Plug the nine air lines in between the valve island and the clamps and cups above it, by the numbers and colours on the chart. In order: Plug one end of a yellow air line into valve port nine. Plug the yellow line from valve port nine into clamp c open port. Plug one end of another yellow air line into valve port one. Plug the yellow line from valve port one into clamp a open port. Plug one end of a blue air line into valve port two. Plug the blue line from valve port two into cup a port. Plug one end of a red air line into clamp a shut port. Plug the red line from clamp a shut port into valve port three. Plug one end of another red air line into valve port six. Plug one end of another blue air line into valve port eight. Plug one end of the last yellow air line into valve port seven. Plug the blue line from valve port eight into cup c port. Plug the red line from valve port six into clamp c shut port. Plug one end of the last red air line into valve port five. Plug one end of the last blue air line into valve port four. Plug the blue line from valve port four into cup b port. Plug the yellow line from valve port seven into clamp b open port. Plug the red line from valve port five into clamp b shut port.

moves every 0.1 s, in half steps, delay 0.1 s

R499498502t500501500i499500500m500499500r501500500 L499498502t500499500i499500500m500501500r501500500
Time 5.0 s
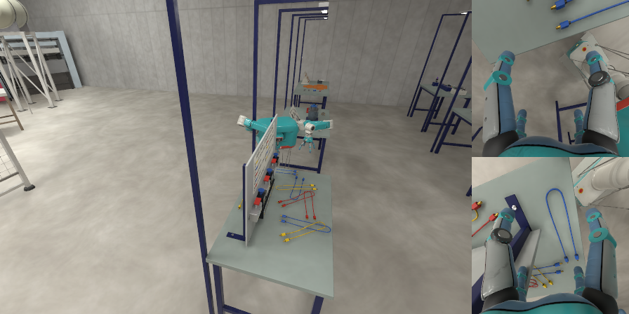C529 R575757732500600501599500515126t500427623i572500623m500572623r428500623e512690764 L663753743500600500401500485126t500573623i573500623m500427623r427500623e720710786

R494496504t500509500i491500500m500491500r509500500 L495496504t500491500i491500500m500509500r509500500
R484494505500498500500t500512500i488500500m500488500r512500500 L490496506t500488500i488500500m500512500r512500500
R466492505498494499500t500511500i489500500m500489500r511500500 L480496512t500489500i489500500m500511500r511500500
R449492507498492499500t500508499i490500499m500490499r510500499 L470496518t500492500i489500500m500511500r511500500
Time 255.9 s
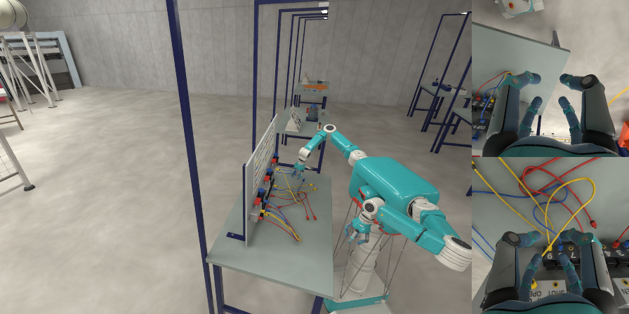C529 R615758632483598507409487461043t500471623i528500623m500528624r471500623e679681669 L642731452480598502565515426044t500528623i529500623m500471623r471500623e695682391

hold
hold
hold
R508496506500510500500
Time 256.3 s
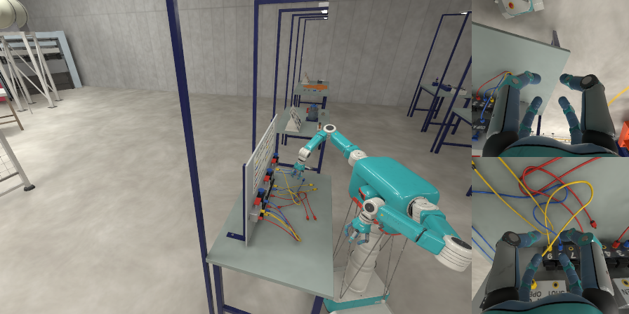C529 R615758632483598507409487461043t500471623i528500623m500528624r471500623e678681669 L642731452480598502565515426044t500528623i529500623m500471623r471500623e695682391

R518496514500524500500
R531498527500544500500
R543500538502560501500
R548508543501570503500
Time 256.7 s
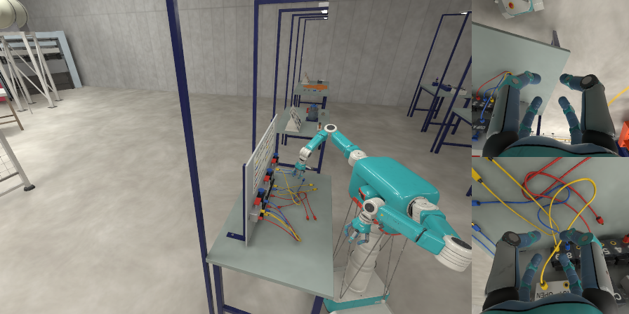C529 R618758635484598510403487478043t500471623i528500623m500528624r471500623e681681670 L642731452480598502565515426044t500528623i529500623m500471623r471500623e695682391

R548516543501576503500
R543530538500578500500
R541542534500578500500
R538548535502578501500
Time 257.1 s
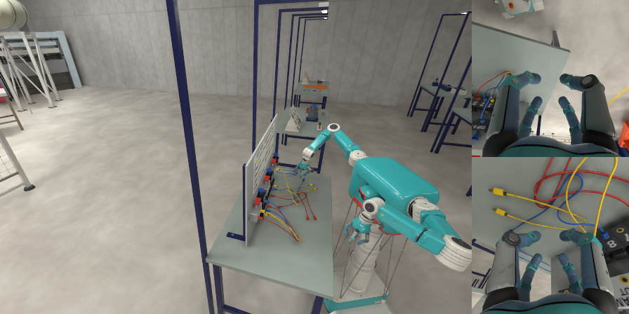C529 R628762644491598518406486531043t500471623i528500623m500528624r471500623e687680672 L643731452480598502565515426044t500528623i529500623m500471623r471500623e695682391

R538548535502576501500
R536548534500576500500
R536548534500578500500
R536548534502578501500
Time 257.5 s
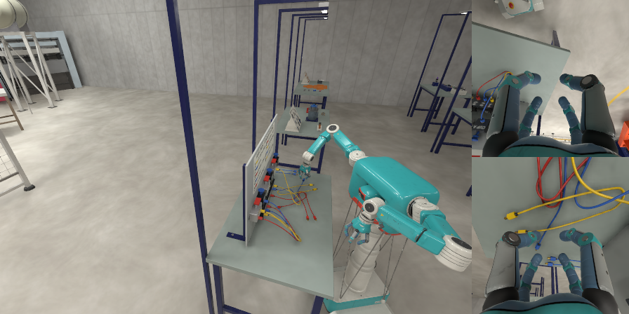C529 R637773651503598521438485577043t500471623i528500623m500528624r471500623e687682672 L642731452480598502565515426044t500528623i529500623m500471623r471500623e695682391

R539548534502576501500
R540548536500578500500
R538546535500578500500
R538546535501576498500
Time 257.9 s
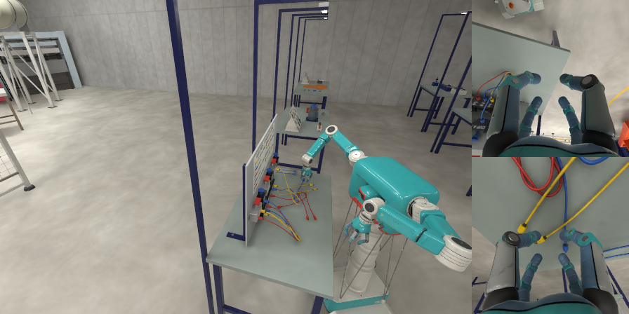C529 R645784659515597517491484598043t500471623i528500623m500528624r471500623e687684673 L642731452480598502565515426044t500528623i529500623m500471623r471500623e695682391

R539546538501576498500e494506499
R537544537500574500500
R533538533500566500500
R530530525501550498500
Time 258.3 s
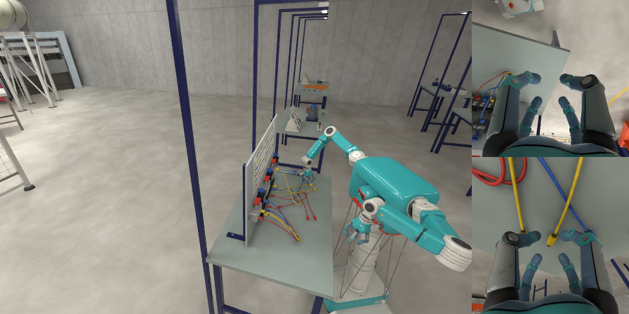C529 R653794666523597507545483588043t500471623i528500623m500528624r471500623e686686673 L642731452480598502565515426044t500528623i529500623m500471623r471500623e695682391

R517518515500532500500
R508508506500516500500
hold
hold
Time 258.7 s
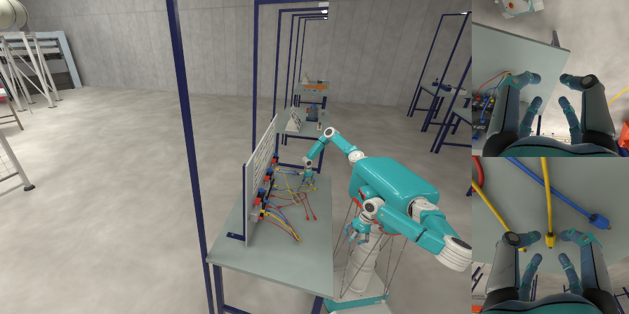C529 R657799670525597501567482572043t500471623i528500623m500528624r471500623e686688673 L642731452480598502565515426044t500528623i529500623m500471623r471500623e695682391

hold
R502508501499498502500t500502500i496500499m500495499r503500500
R504522502t500509497i486500495m500485495r513500496
R504532500t500503499i495500498m500494498r505500498
R502532501t500510497i486500495m500486495r514500495
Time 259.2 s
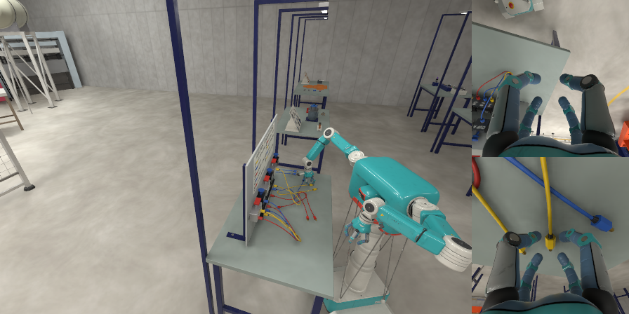C529 R658801670524597501566483573036t500474623i524500622m500524623r474500623e685689673 L642731452480598502565515426044t500528623i529500623m500471623r471500623e695682391

R500526500499500502500t500497501i506500502m500507502r495500502
R502520501t500497502i507500503
Rm500510503
Rt500495503
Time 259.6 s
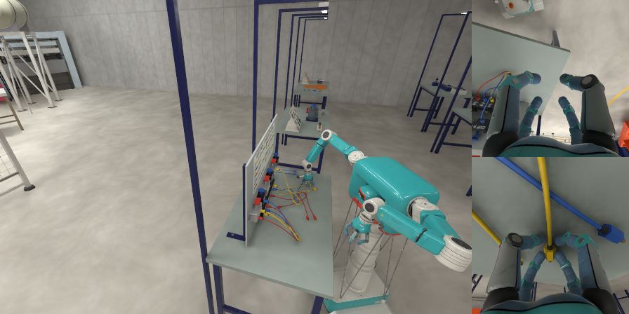C529 R657807670524597500566484573029t500479621i521500621m500521622r478500622e682692673 L642731452480598502565515426044t500528623i529500623m500471623r471500623e695682391

R502506501t500494503i505500502m500502501
Ri506500502
Rt500499502i500500502m500496500r503500500
R502502501t500501502i498500502m500495500r504500501
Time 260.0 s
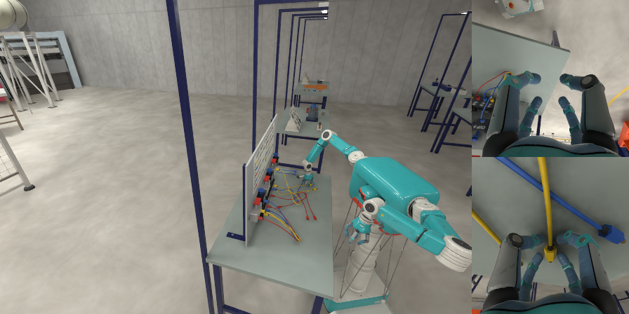C529 R657807670523597500567484573034t500478622i522500622m500526623r474500623e682692673 L643731452480598502565515426044t500528623i529500623m500471623r471500623e695682391

R503498499499498497500t500502501i498500501m500494499r504500500
R503504499t500503501i496500501m500495500r505500500
R503508499t500504500i495500500m500495500r506500500
R504508500t500504500m500495500
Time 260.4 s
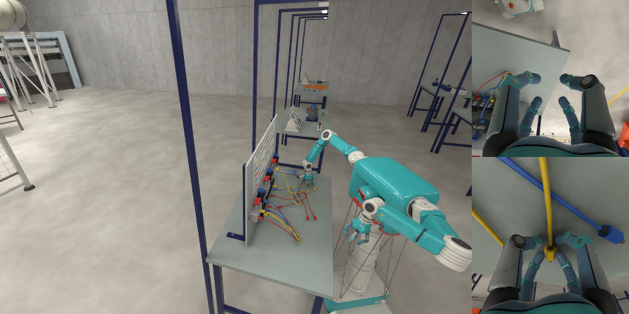C529 R657807670523597500566484573026t500481623i519500623m500521623r478500623e682692673 L642731452480598502565515426044t500528623i529500623m500471623r471500623e695682391

R504508500501500498500t500503501i496500501m500499500r506500500
Rt500503501i496500501r500500499
Rt500503501m500501500
Rt500503501i500500501
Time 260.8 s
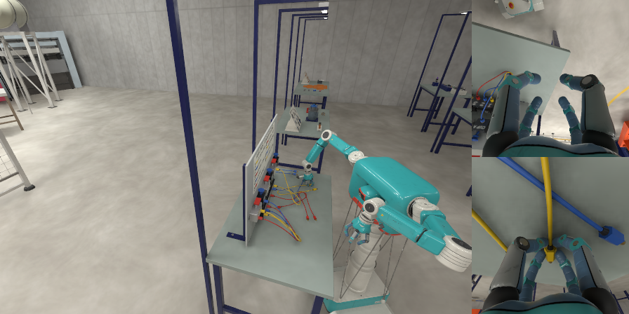C529 R657807669523597501566484573019t500487622i513500623m500520624r481500624e681693673 L643731452480598502565515426044t500528623i529500623m500471623r471500623e695682391

Rt500510495i484500491m500481491r520500491
Rt500520486i470500477m500466478r535500478
Rt500528476i461500461m500457463r542500464
Ri462500463m500459465
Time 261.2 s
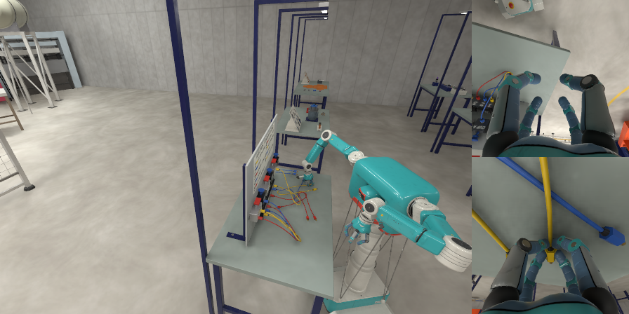C529 R657807669524597501566484573014t500490622i511500622m500518622r484500622e681693673 L642731452480598502565515426044t500528623i529500623m500471623r471500623e695682391

R505504503t500526478i463500464r540500465
R505500503
R505496503
R505484503
R504470500t500524481i465500468m500462469r538500468
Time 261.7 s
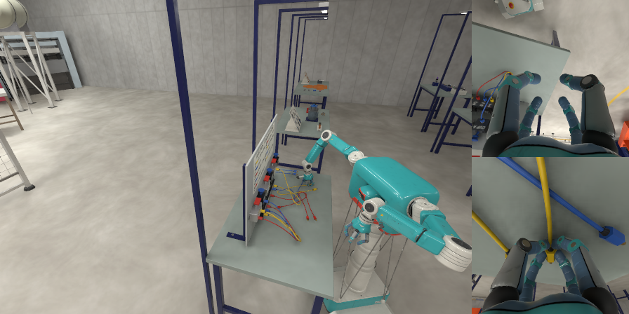C529 R657807670524597501566483573013t500491621i510500622m500517622r484500622e681693673 L642731452480598502565515426044t500528623i529500623m500471623r471500623e695682391

R501458498t500519486i471500477m500468477r533500477
R500454500t500518487i472500478m500468478r532500478
R502470501
R502488501
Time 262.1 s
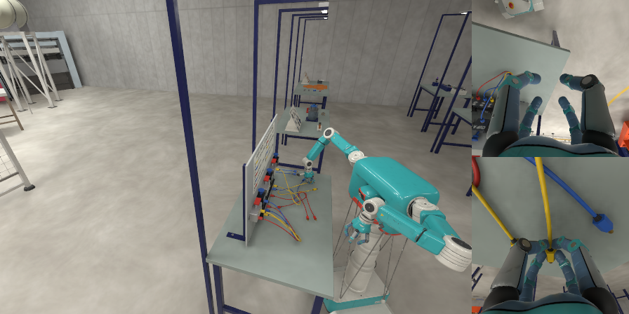C529 R658800670524597501566483573014t500490621i510500622m500517623r484500622e686688673 L642731452480598502565515426044t500528623i529500623m500471623r471500623e695682391

hold
hold
R500498500
R499496497500498500500
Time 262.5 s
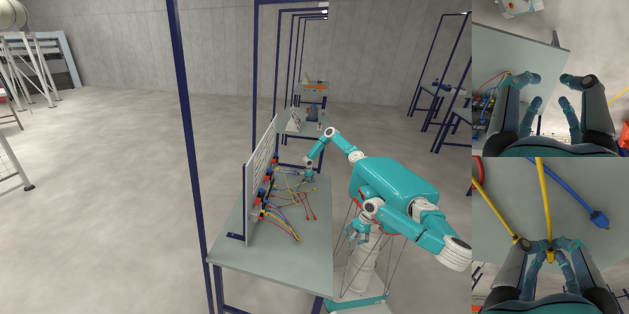C529 R658798670524597501566483573014t500490621i510500622m500517623r484500622e687687673 L642731452480598502565515426044t500528623i529500623m500471623r471500623e695682391

R492492489500488500500
R484486478500476500500
R472476459500456500500
R461466440500438500500
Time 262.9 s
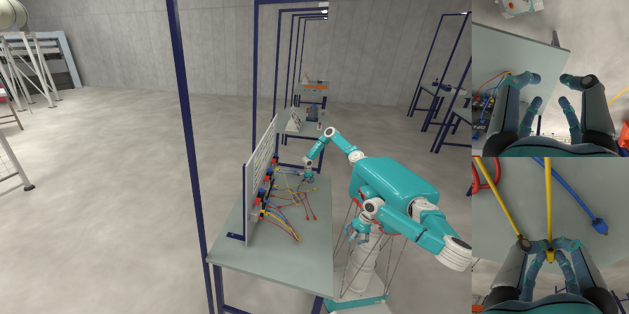C529 R655797666524597504556483581014t500490621i510500622m500517623r484500622e686687673 L642731452480598502565515426044t500528623i529500623m500471623r471500623e695682391

R453460431502426501500
R452458428502422501500
R452458428501420498500
R452458428501420498500e458498485
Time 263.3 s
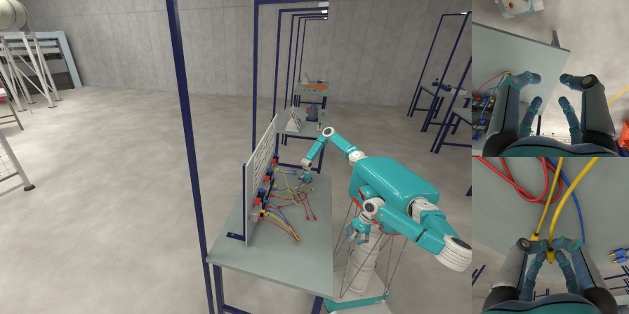C529 R645789652518597516505483598014t500490621i510500622m500517623r484500623e682687672 L642731452480598502565515426044t500528623i529500623m500471623r471500623e695682391

R452458428502420501500e457496482
R452458428502422501500e456496480
R452458428500422500500
R452456428500420500500
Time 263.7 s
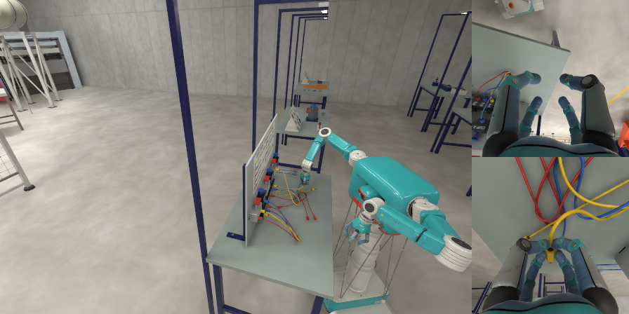C529 R632779635504597524443483580014t500490621i510500622m500517623r484500623e670687667 L642731452480598502565515426044t500528623i529500623m500471623r471500623e695682391

R453460431502422501500
R448464435502422501500
R437472447500422500500
R425482462500420500500e467496476
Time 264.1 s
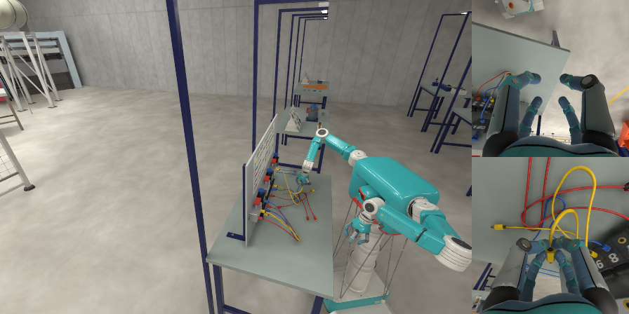C529 R622772623491597524411482541014t500490621i510500622m500517623r484500623e664687663 L642731452480598502565515426044t500528623i529500623m500471623r471500623e695682391

R417492473502420501500e469498477
R412498479502420501500e469506477
R413510486502426501500e469512477
R422524494502436501500
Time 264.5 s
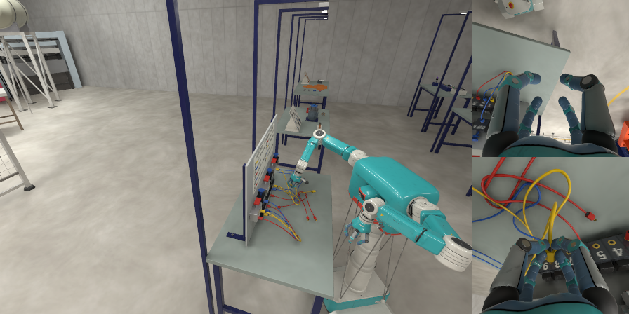C529 R603772617480597515403482485014t500490621i510500621m500517623r484500623e657687658 L642731452480598502565515426044t500528623i529500623m500471623r471500623e695682391

R438552506499456502500t500520485i470500476m500467476r534500475
R451574517499474502500t500523483i467500472m500464472r537500471
R459578522501488503500t500525480i465500467m500461467r539500466
R464568522t500526479i464500465m500460465r541500464
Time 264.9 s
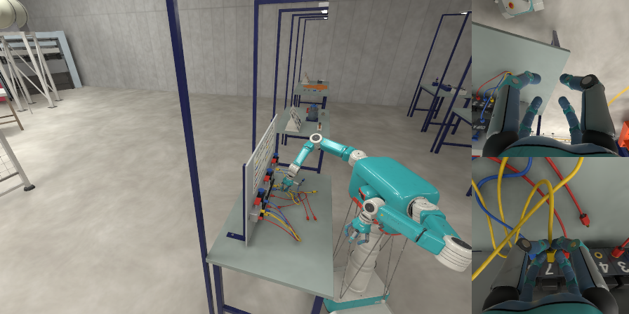C529 R590785619476597509411482458014t500490621i510500621m500517623r484500623e651693654 L642731452480598502565515426044t500528623i529500623m500471623r471500623e695682391

R473544518
R483520511t500524481i466500469m500462469r539500468
R491504504500500500500t500519487i472500478m500468478r533500477
Rr532500477
